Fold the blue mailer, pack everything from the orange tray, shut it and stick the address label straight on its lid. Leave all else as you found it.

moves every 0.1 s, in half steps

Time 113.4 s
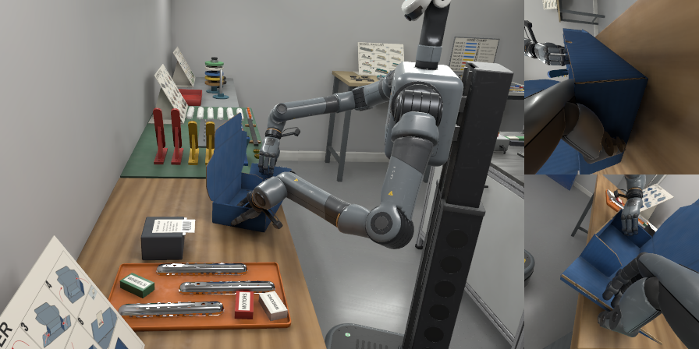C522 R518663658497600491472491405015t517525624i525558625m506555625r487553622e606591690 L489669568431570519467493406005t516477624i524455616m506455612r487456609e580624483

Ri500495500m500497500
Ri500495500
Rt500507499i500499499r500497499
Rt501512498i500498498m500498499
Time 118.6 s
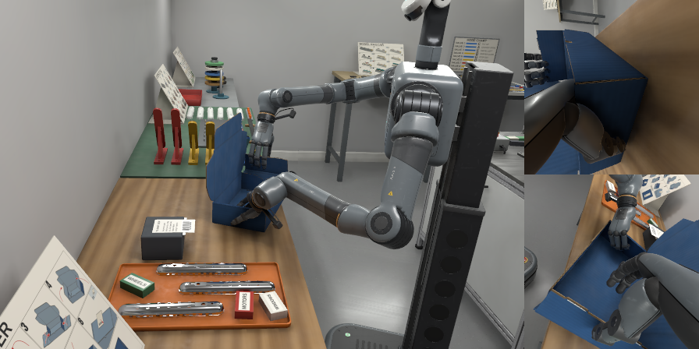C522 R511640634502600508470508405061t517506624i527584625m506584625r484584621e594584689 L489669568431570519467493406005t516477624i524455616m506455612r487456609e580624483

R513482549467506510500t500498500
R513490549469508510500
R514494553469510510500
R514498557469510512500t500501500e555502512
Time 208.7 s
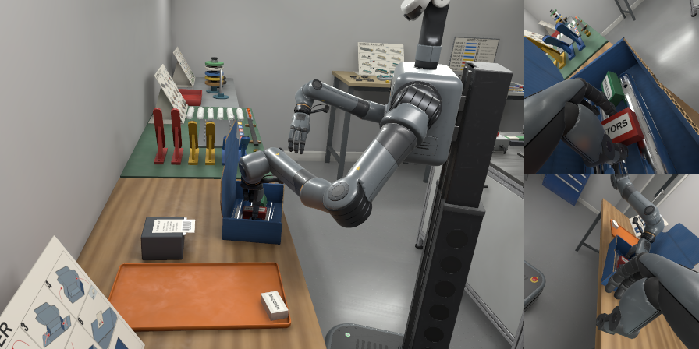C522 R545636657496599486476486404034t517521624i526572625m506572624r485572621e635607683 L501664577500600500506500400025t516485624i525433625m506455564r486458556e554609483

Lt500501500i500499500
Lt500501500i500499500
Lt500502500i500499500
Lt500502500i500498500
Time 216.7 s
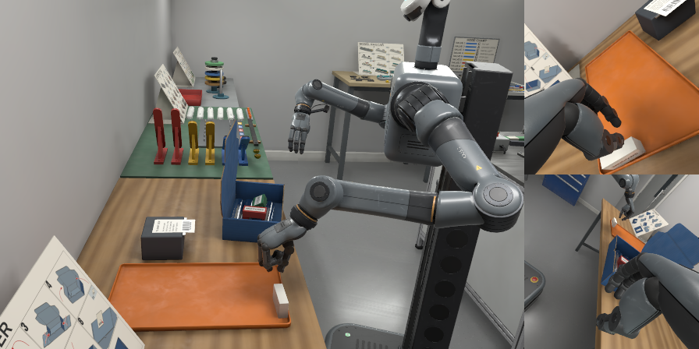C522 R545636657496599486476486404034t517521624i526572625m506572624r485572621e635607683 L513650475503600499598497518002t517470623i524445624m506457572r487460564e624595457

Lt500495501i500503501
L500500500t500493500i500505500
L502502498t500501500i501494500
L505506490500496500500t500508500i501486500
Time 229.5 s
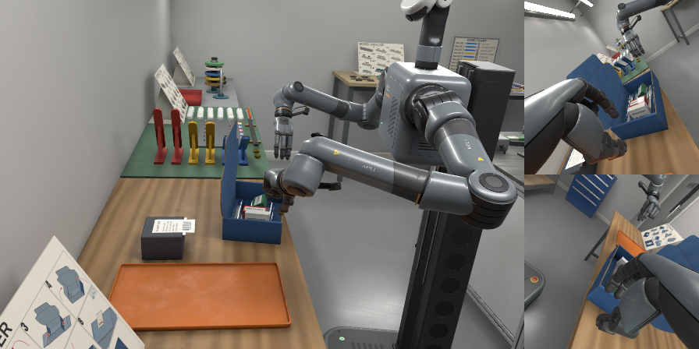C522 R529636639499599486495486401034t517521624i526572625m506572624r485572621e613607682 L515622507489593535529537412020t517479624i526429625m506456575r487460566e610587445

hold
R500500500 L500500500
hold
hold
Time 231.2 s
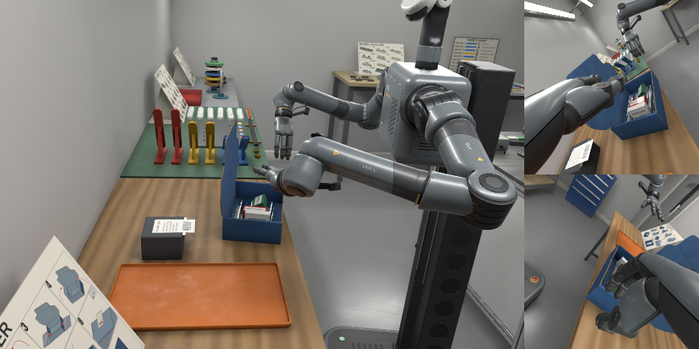C522 R529636639499599486495486401035t518522624i526574625m506573625r485572621e613607682 L515622506489593535529537412047t572414586i533357596m506344597r478353594e610587445

Rt547535486i505551488m500547500r498527500
Rt544555469i506559473m500565486r495556488
Rt524551466i505542472m500561471r494558478
Rm500537473r496543473
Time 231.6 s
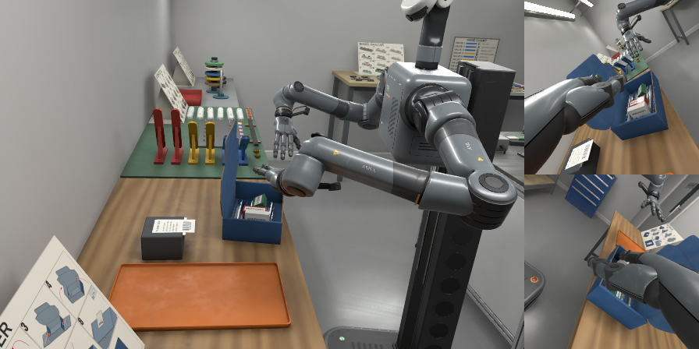C522 R529636639499599486495486401049t573578593i533641599m506647608r479634607e613607682 L515622506489593535529537412047t572413586i533357596m506343597r478353594e610587445

Rt498513490i501508490m500516483r498521481
Rt498505496
hold
R489482507494510499500 L475478503503494494500
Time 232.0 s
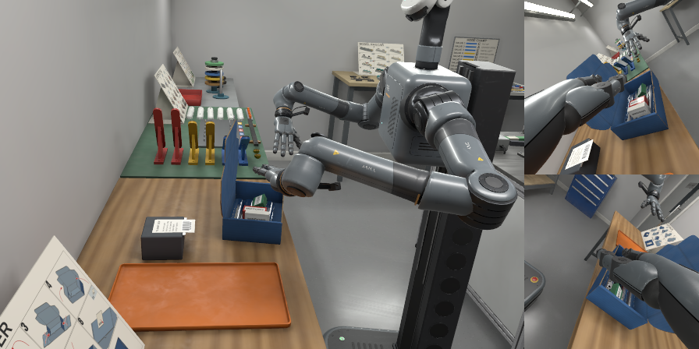C522 R529636639499599485494485401046t571587586i534644595m506654601r478648593e613607682 L515622507489593536529537412047t572413586i533357596m506343597r478353594e610587445

R476458517488522499500 L443450505508488487500
R467446524484530496500 L424432513508484483500
R463444526482532496500 L420432524508482483500
R465442526482530496500 L434442548506486483500
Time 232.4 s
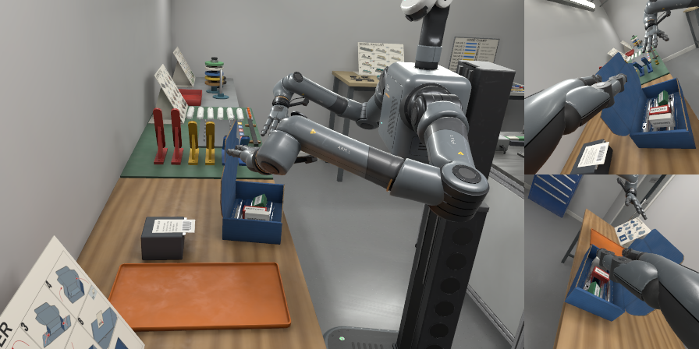C522 R523626643497597476475476406045t571587586i534644595m506654601r478648593e612607682 L501610509495592540542538418047t572413586i533357596m506343597r478353594e596583444

R467442526484530496500 L450454576502494482500
R467442524484532498500 L462464594500498482500
R467444524482532498500 L469472603498500482500
R466448512484528496500 L475480608498500484500
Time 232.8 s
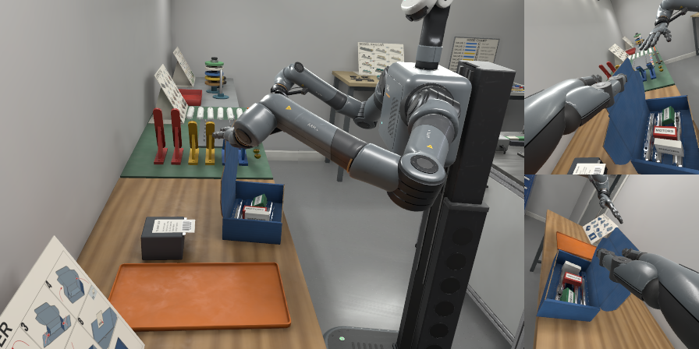C522 R514611648492593464451465420045t571587586i534644595m506654601r478648593e610606682 L491601530509591540550530419047t572413586i533357596m506343597r478353593e577581449

R465450494487526494500 L478488608500500486500e422502541
R460458465489518491500 L488504599499500490500
R458464434494508485500 L502524585
R456470414498502484500 L523540555502500502500
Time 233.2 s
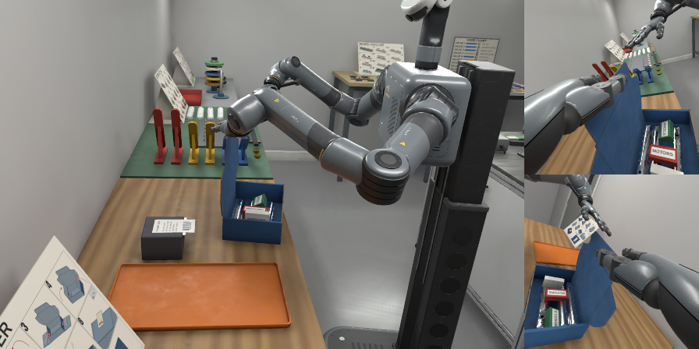C522 R506604641495591459440464428045t571587586i534644595m506654601r478648593e602604683 L489602549515591539552526419047t572413586i533357596m506343597r478353593e563582457

R457476406500500484500 L544548520503498508500
R464482401500500484500 L549540498504498517500
R468488401498500486500 L537526495503500523500
R477506410497500492500 L527520497503500527500r500500499
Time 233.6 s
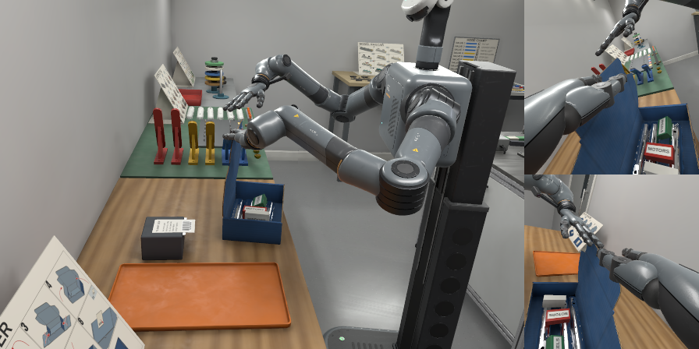C522 R498600618507591459436473428045t571587586i534644595m506654601r478648593e586600680 L498610550502591541549535420047t572413586i533357596m506343596r478352593e572585453

R485526424 L522520501503500527500m500501502
R512540449500500502500 L520522500503500525500
R541546475501500508500 L520524500503500525500r500498497
R547540494502500516500 L520526499501500522500m500502502
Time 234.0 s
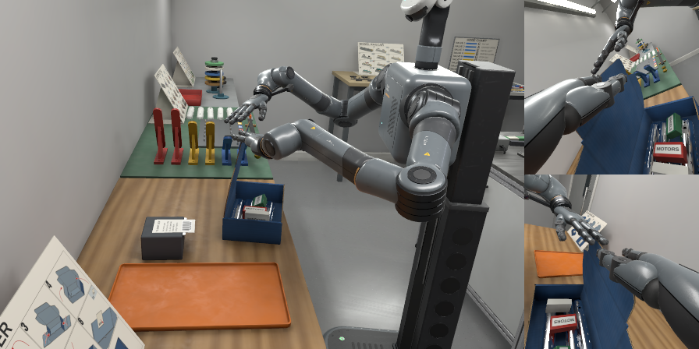C522 R502608609505591459437471428045t571587586i534644595m506654601r478648593e588604678 L501614551484589543540546421047t572413586i533357596m506342596r478353594e581587450

R534528500501500524500 L520526499500500520500m500502503r500498496
R522520499501500526500 L516530500501500520500
R519520496503500527500 L510538497501500522500
R519520496503500527500 L508544497500500520500m500503504r500499497
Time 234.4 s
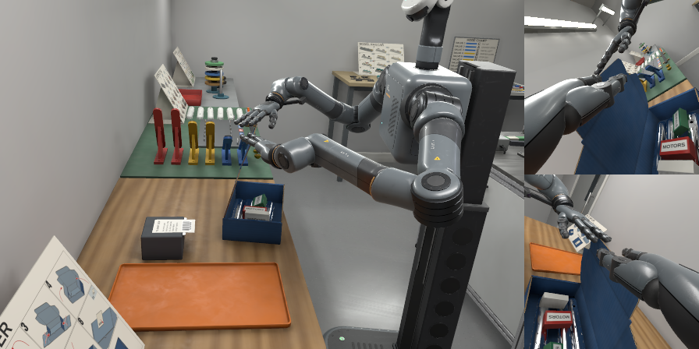C522 R506612609489591460442461428045t571587586i534644595m506654601r478648593e600609678 L504618551470584544532553421048t572413586i533357596m506342595r478352592e588589448

R518522498501500524500 L508548499500498518500
R514524500501500522500 L500554498500498518500m500505506r500501499
R510524499503500521500 L492560497498498520500r500501500
R504518499502500514500 L486556498495498511500m500505507r500502501
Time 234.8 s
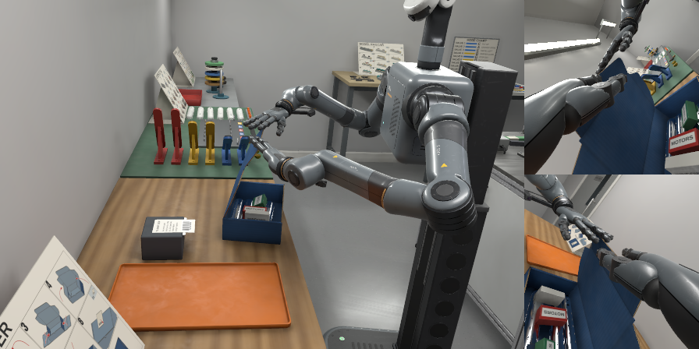C522 R510616608472588461450452427045t571587586i534644595m506654601r478648593e611613676 L505623551453575546520561423047t572413586i533357596m506342594r477349587e594592448

R498512500 Lm500505507r500503502
Lm500506508
L490518499497500492500m500507509r500503502
L496512498r500501502
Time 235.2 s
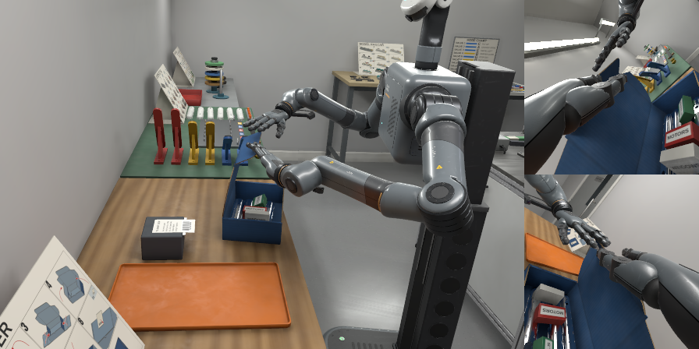C522 R510617608470587462451451427045t571587586i534644595m506654601r478648593e613614676 L504627551452575546520560423048t572413586i533357596m506342594r478352590e594594449

Lm500508510r500502504
Lm500508510r500501503
R500512500501500506500 L492522497495498505500r500500501
R502526500502500516500 L488538499498500516500m500507509
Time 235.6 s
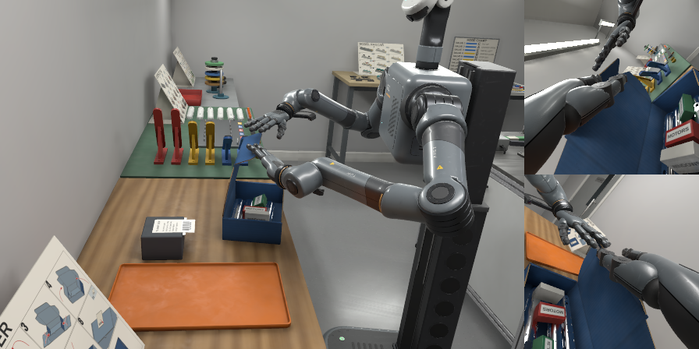C522 R510618609468587462452451427045t571587586i534644595m506654601r478648593e614614676 L504628551450574546519561423047t572413586i533357596m506343596r478353593e594594449

R506534499501500522500 L484548500499500522500m500507509
R508534499501500524500 L476546499499498524500e463486503
R504536500501500524500 L474544501499498524500m500506508
R496540501503500527500 L472542501499498526500
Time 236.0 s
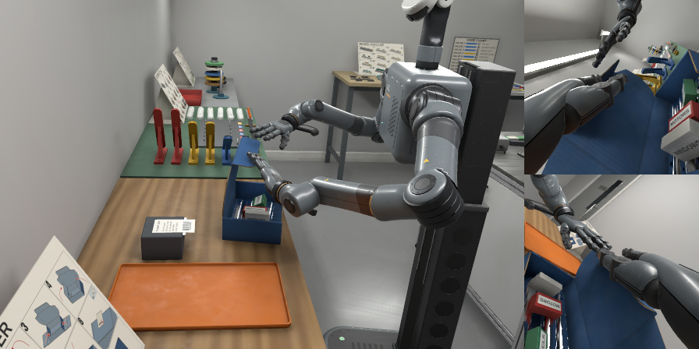C522 R512625608454580463462444427045t571587586i534644595m506654601r478648593e623617672 L500635551438562547507564424046t572413586i533357596m506345599r478353593e587590449

R492542501503500527500 L468540500499498526500m500505506
R490540501503500527500 L468536500499498526500
R486538500503500527500 L496516487499498506500m500502503
R480536502503500527500 L539496464498496480500m500501500
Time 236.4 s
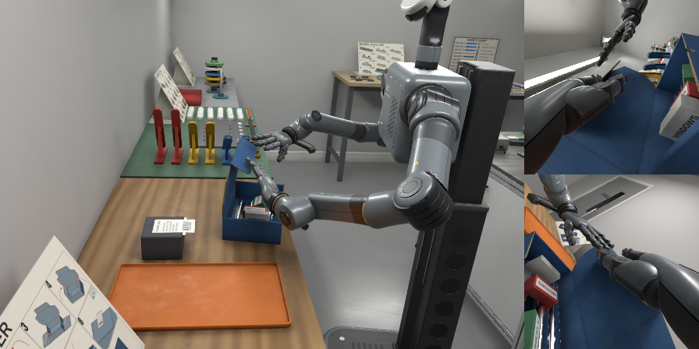C522 R508634609437569464475438425045t571587586i534644595m506654601r478648593e627619669 L497640549430554547500566424045t572413586i533357596m506347602r478353593e583592451

R478532501501500528500 L553486446498496464500m500500499
R478530501503500529500 L540488434497496459500m500501500
R473530503503500527500 L501498424497494461500m500500501
R469530504503500527500m500503496 L461508412498494466500m500499499
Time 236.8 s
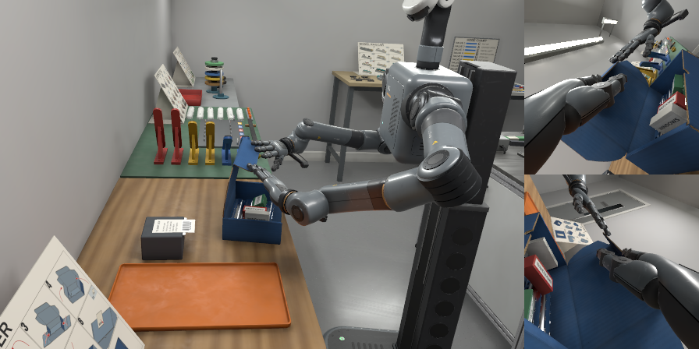C522 R503640609424554465489435425046t571587586i534644595m506655599r478648593e627624662 L503638534445571544520562424046t572413586i533357596m506345600r478353593e589576444

R499514512501502508500m500503496 L439512408500494468500m500498497
R543492526499504480500m500502497 L433514405498494468500
R561480542496504465500m500499500 L430514413498498468500
R551482557495504463500 L423512426498502468500m500497496
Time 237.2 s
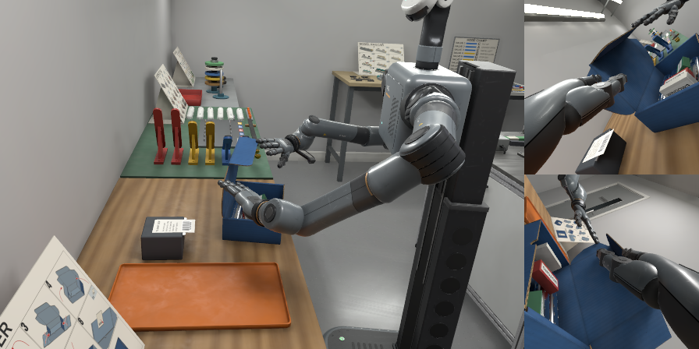C522 R509639614429561465481435426047t571587586i534644595m506657596r478649592e633621665 L490641516459581542534556425045t572413586i533357596m506347601r478352593e580565445

R515494576495504463500m500499501r500499501 L410518444498504469500m500496495
R476504594495506463500 L402522460498508471500
R455508601496506467500 L430516477496508481500m500498497
R451508603496506469500 L471504490497502492500
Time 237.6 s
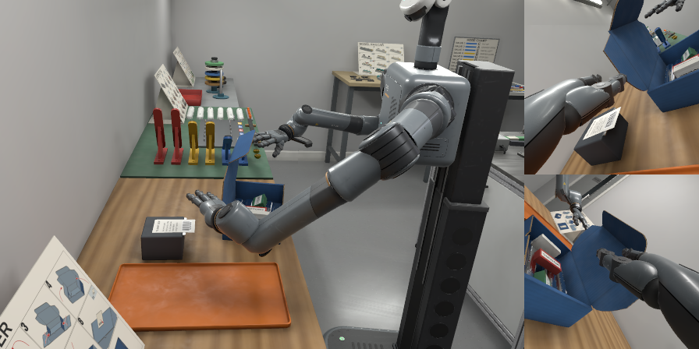C522 R506640636447578465459441430047t571587586i534644595m506656597r478647593e629614674 L473645507479588542540547422047t572413586i533357596m506343597r478352593e564567454

R447508598496502469500
R439510587498498469500
R423514571499496472500
R412516556499492474500
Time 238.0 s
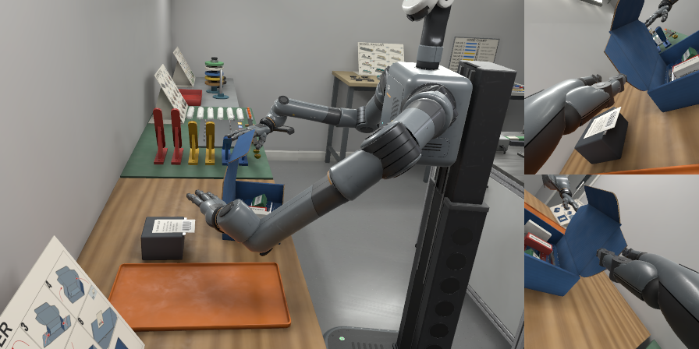C522 R493643653466586462449450430047t571587586i534644595m506656597r478648593e609610679 L474644507478588542541547422047t572413586i533357596m506343597r478352593e563567454

R436512532500492482500
R474504511
hold
R506496501502502500500 L504496500
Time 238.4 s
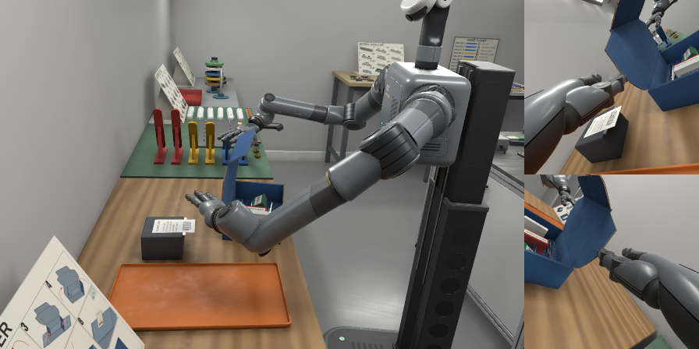C522 R487644656472588461448452429047t571587586i534644595m506656597r478648593e597607679 L473644507478588542541547422047t572413586i533357596m506343597r478352593e563567454

R502498502
hold
R498502500 L498502500
hold
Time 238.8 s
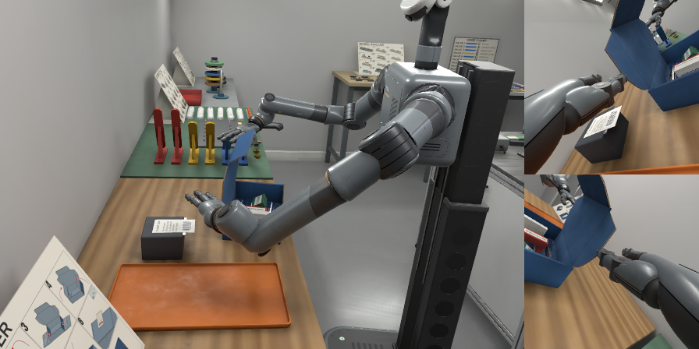C522 R487644656472588462447453429047t571587586i534644595m506656597r478648593e597607679 L473644507478588542541547422047t572413586i533357596m506343597r478352593e563567454

hold
R504498500
hold
hold
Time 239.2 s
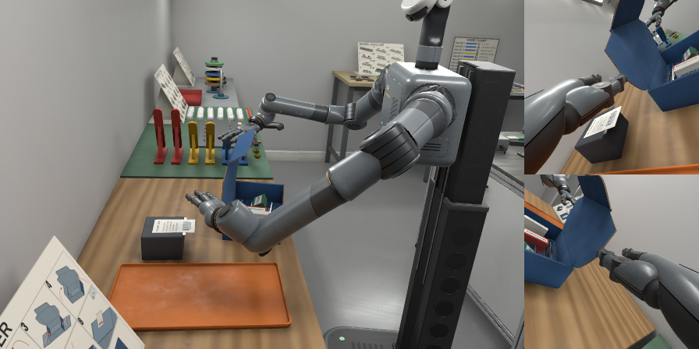C522 R487644656472588462448453429047t571587586i534644595m506656597r478648593e597607679 L473644507478588542541547422047t572413586i533357596m506343597r478352593e563567454

hold
R503500478 L505500521
R502502454e508504499 L508502547
R493504429e500506496 L505502575
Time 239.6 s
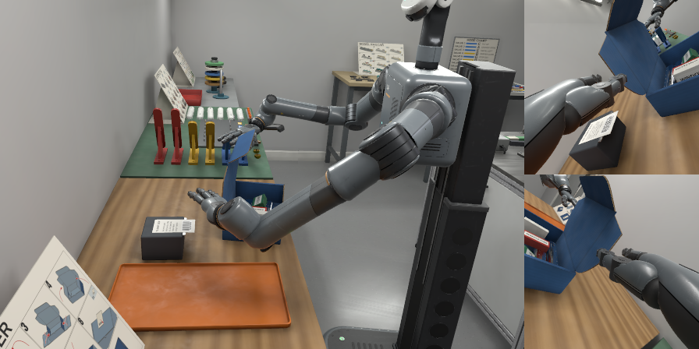C522 R488644651472588462448453429047t571587586i534644595m506656597r478648593e598608679 L474644512478588542541547422047t572413586i533357596m506343597r478352593e563568454

R485500413 L501500591
R480498415500502500500 L495498588
R483498429500504500500 L493498572500496500500
R490498450500508502500 L498496550500492502500
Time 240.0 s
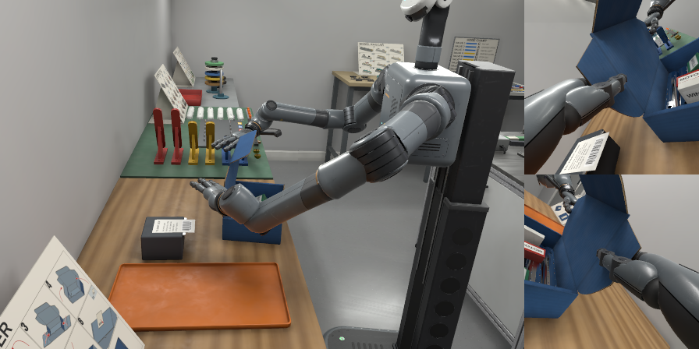C522 R483644633472589463446454430047t571587586i534644595m506656597r478648593e596610677 L473644531478588541543547423047t572413586i533357596m506343597r478352593e559571457

R498498468500514502500i500502497 L504498531500486502500
R510500485500524500500 L512498514502476500500
R516500498500534500500 L518498502502468500500t499499500
R520500502500536502500i500502498 L518496498500464500500
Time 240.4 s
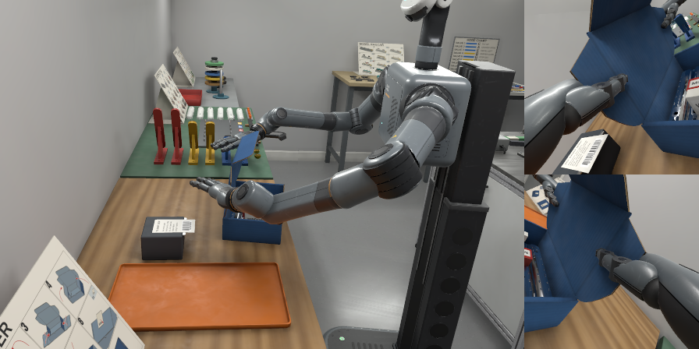C522 R485644631465588469433453442048t572586586i534645595m506656597r478648593e602611677 L475645533471588537557547432048t572414586i533357596m506343597r478352593e566577454

R520500500500536502500 L518494498498462502500t498498500
R521500497500538502500 L519494496498462502500
R521498495502538502500t498502500 L519494496498460502500t497498499e591622529
R521498497504540500500 L516492498498460502500t497498499e583616549
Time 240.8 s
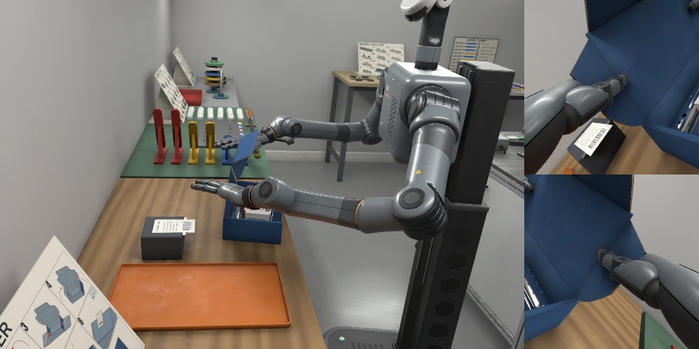C522 R489644630458588478421452462048t572587586i534646592m506656597r478648593e613619671 L479645533462588528573547450048t573414586i533357596m506343597r478352593e584599455

R521498497504540500500 L518492498498460502500t497497499e573604559
R521500493502540500500 L518494502498460502500t496497499e564592568
R521500491502540500500t499501499 L519494506498460502500t495496499e555582575
R520500488504540500500 L519494508496460501500e548570581
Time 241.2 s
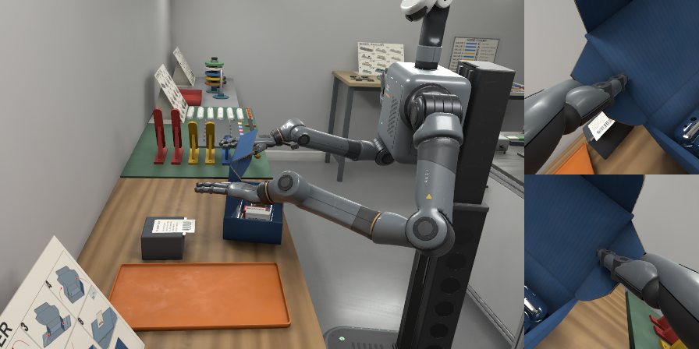C522 R493644629453588491413452486047t572587586i534646592m506656597r478648593e622631648 L483645533456588516584547472048t573414586i533357596m506343597r478352593e598619468

R520502486504538499500e524524392 L519494510496460501500t495496499e540560584
R521502478502536498500t499501500e520512408 L520494519498462502500t495496499
R520502470502534500500e519506414 L523494529498464502500t494495499
R518502468502530500500e514502421 L522494535498470502500t495496499
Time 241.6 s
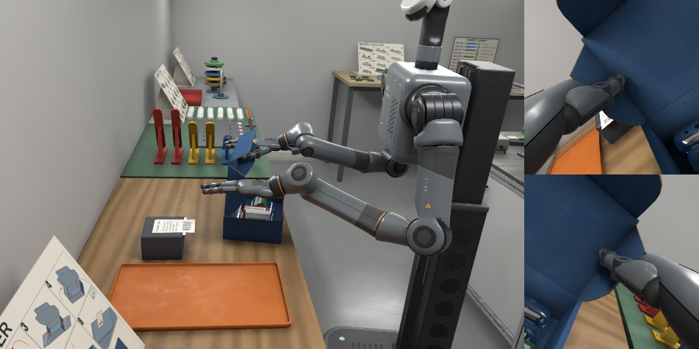C522 R496644625453588502412453506047t571587586i534646592m506656597r478648593e626634628 L487645536453588505588547493046t570412586i533357596m506343597r478352593e606630485

R516502470504526499500t499500500e510498419 L518496532498476500500
R510500481e505496440 L511496522498486500500
R503502494502502500500e502498482 L503496508498498502500t498498500
R494502517502486500500 L491498491498516502500
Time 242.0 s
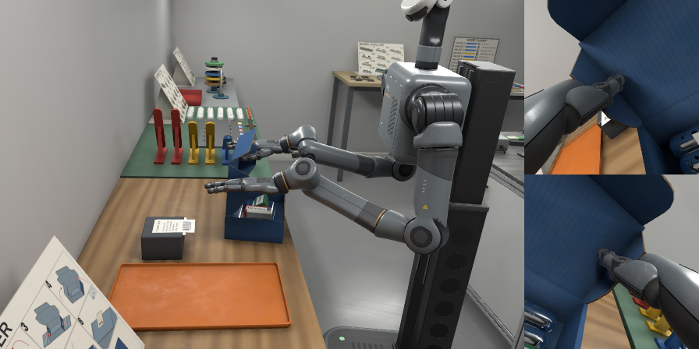C522 R498644621453588507413453514047t570587586i534646592m506656597r478648593e627634617 L489645539453588501588547501046t571413586i533356596m506343597r478352593e607632493

R488502535502472500500 L481498475498530502500t498498500
R481500540502464500500 L475496471498536502500t497498499
R485500536500464500500 L482496468498536502500
R515498540500470500500 L512496455500530502500t495496499
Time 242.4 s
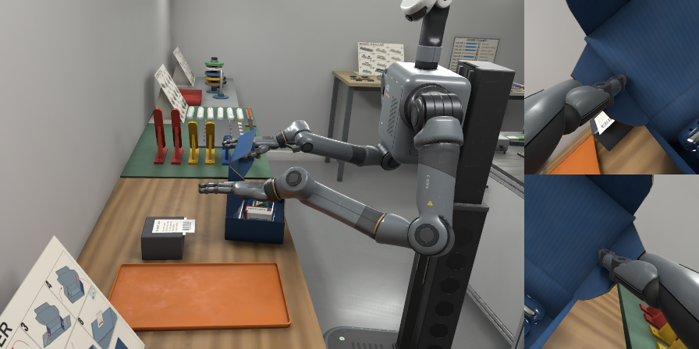C522 R495644629453588496412453492047t571587586i534646592m506656597r478648593e625633641 L485645533454588512585547478048t573414586i533356596m506343597r478352593e603626477

R549496546500474500500 L541494443500524500500t495496499
R558492550500474500500 L550492440500524500500t494495499
R547492546500472500500 L539490446500528500500
R517494538498468500500t501500500 L511494461502534500500
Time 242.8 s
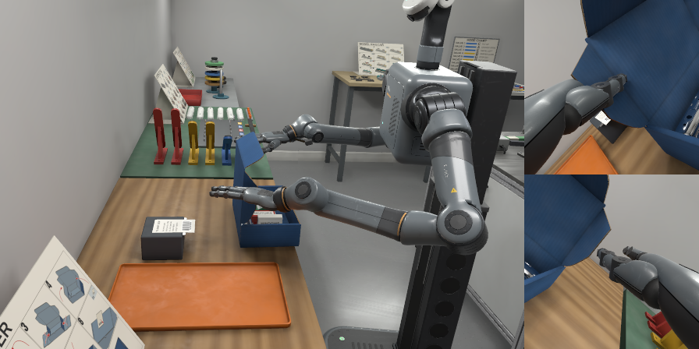C522 R506643639454588487416452474047t571587586i534646592m506656597r478648593e634620666 L494643521458588520579547461047t571413586i533356596m506343597r478352593e609610458

R492494529498464498500 L489494472502536500500t495496499
R485494524500468498500e455384605 L481494477500532498500
R487494521500474500500e454396575 L484494480500526498500
R492494517498476500500e450400558 L488492480500522500500t496497499
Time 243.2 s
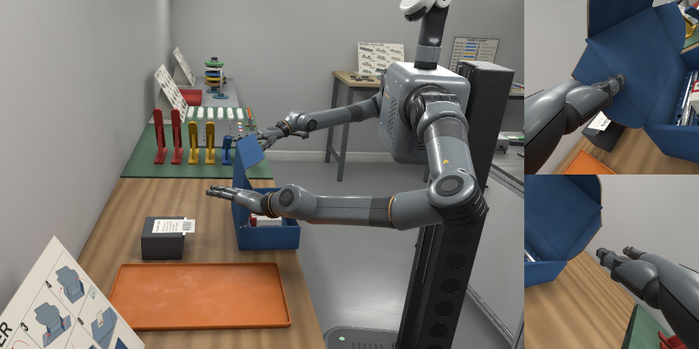C522 R503642644459588477424453455047t572587586i534646592m506656597r478648593e626596688 L490642517463588529568547444046t570412586i533356596m506343597r478352593e598589446

R491494521498478498500e451418540 L490492483502522500500
R487492523500478498500e466470514 L486492484502524500500e440420493
R488492519500476500500 L484494482500524498500t498499500e446430499
R493494511498480500500 L488494482500520498500e459452503
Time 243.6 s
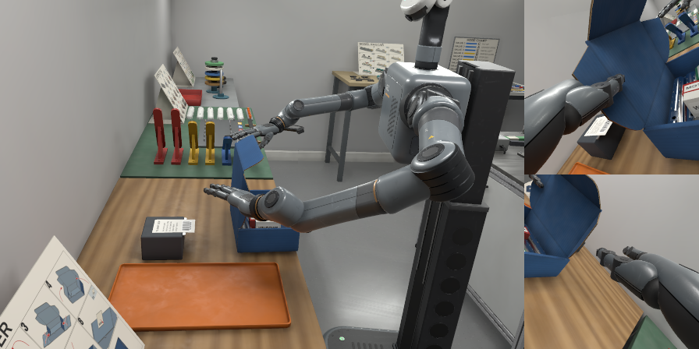C522 R500640648463588470432453443047t572587586i534646592m506656597r478648593e618589692 L487641514468588535558547434045t569411586i533356596m506343597r478352593e587573444

R498494504498488500500 L495496489500512498500t499500500e477478503
Le494492501
R502498500
Lt499498499
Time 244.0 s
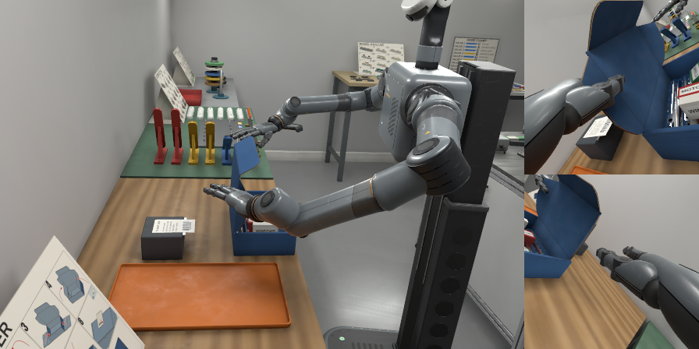C522 R500640648464588469434453441047t572587586i534646592m506656597r478648593e617591691 L487640513470588536556547432045t569412586i533356596m506343597r478352593e584570445

hold
R502502500 L500498498500498500500t499499500
R522510499504488497500 L510500487500490500500t500500501
R545518496511476491500 L519502474500482500500t501501501
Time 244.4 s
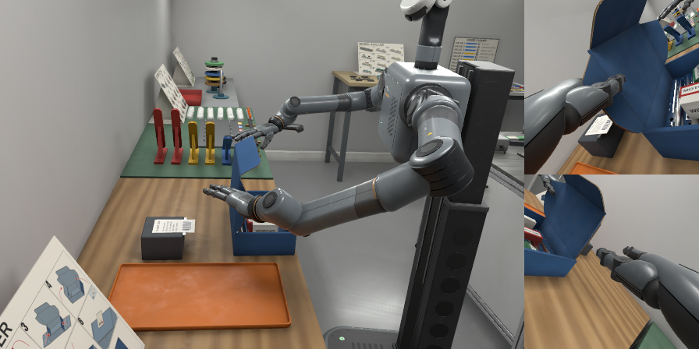C522 R503641648468589469437455436047t571587586i534646592m506656597r478648593e618592691 L488640512468588535559547435046t570412586i533356596m506343597r478352593e586571444

R555524493515468490500 L529504465500476500500
R558524491515466490500 L529504461500476500500t501501500
R555524493515468490500 L527504447
R553524493515468490500 L525502433
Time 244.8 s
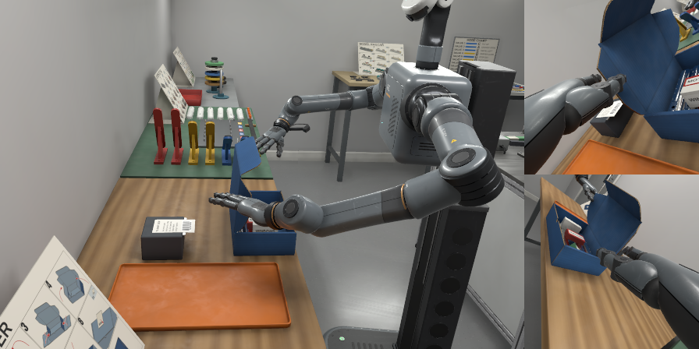C522 R516647647481595474452468418047t571587586i534646592m506656597r478648593e619590692 L494641501464588531567547443047t571413586i533356595m506343597r478352593e599574442

R553526493516468488500 L518500420500504500500
R553524493513470490500e493482507 L513498413500506500500
R535516494509480493500 L509496408500508500500
L509496412500508500500
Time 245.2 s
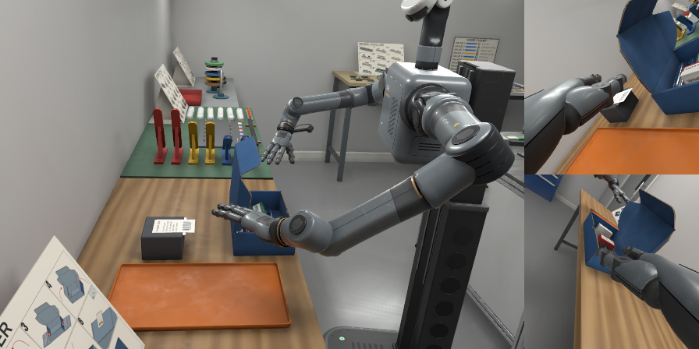C522 R525651646491597479466477409047t571587586i534646592m506656597r478648593e618587693 L497640485465588533564548440047t571413586i533356595m506343597r478352593e600562441

R500500500500498498500 L505496444
R500500502 L502500480
hold
hold
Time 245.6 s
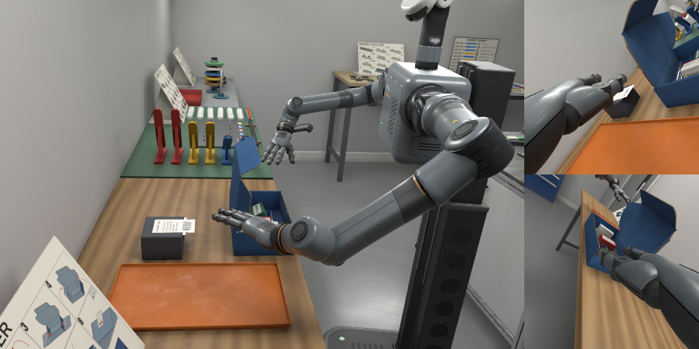C522 R526651646492597479467477409047t571587586i534646592m506656597r478648593e618587693 L497640478466588533563548439047t571413586i533356595m506343597r478352593e599560441

hold
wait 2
R498500500
hold
hold
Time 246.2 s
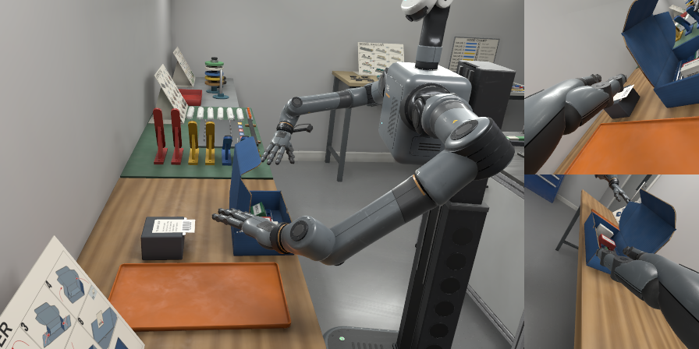C522 R525651646492597479466477409047t571587586i534646592m506656597r478648593e618587693 L497640478466588533563547439047t571413586i533356595m506343597r478352593e599560441

hold
B499500504
B497500517
B494500536
R501498496 L503500496 B491500551
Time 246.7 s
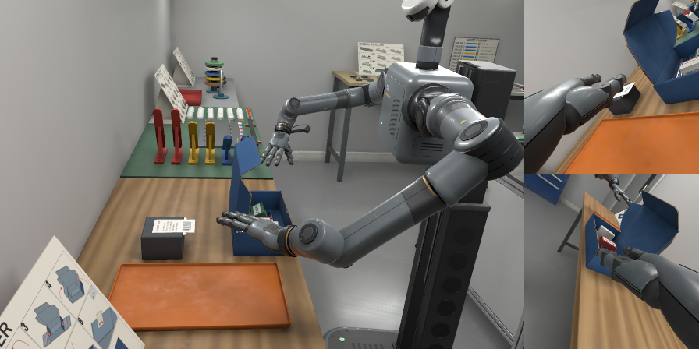C522 R524651643493597478469477408047t571587586i534646592m506656597r478648593e613587692 L501640474465588532565547440047t571413586i533356595m506343597r478352593e606560440

B490500553
B492500544
B496500525
hold
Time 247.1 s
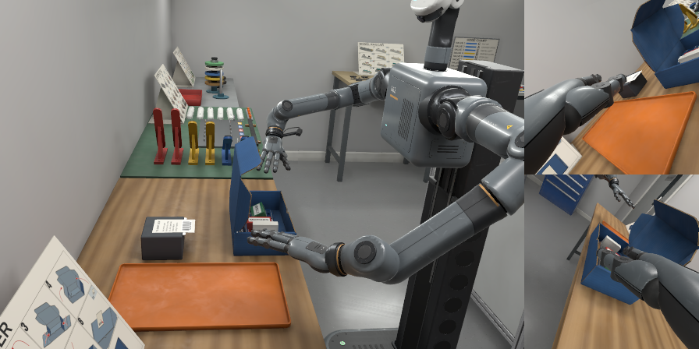C522 R518651626496597478483478404047t571587586i534646592m506656597r478648593e600587689 L520640456461588527573548451047t571413586i533356595m506343597r478352593e627560438

R496504505 L494500505
R499502504
hold
hold
